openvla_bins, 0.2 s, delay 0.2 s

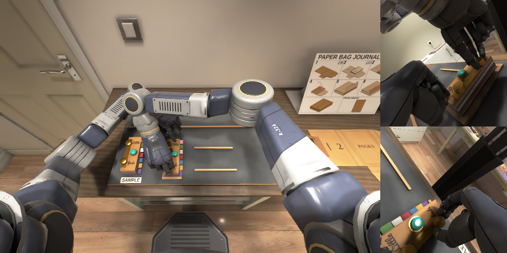R -86 128 548, 0 59 81, 43 73 -53, 25, tips 15 27 124, 24 67 126, 7 67 126, -10 40 66, -21 39 59. L -66 51 618, 36 79 49, -71 -11 69, 0, tips 21 -44 81, 17 -49 125, 6 -44 74, -10 -40 66, -22 -39 59. Base. Head 0 54. Camera 1478, 0 -58 -81

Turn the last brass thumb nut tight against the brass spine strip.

128 128 128 128 128 128 8 128 131 127 127 126 127 127 127 127 128 128 128 128 128 128 128 128 128 128 128 128 0 128 128 128 128 128 128 128 128 128 128 128 128 128 128 128 128 128 128 128 128
